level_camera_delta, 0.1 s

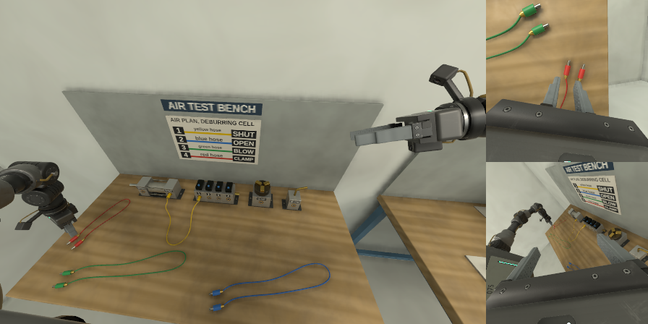R 247 190 296, -85 44 30, 49 41 77, 110. L -699 649 313, -10 98 -19, -89 0 46, 26. Base. Camera 737, 0 66 75, 100 0 0

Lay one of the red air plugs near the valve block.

R500500500 L498511498500500500500 B500500500
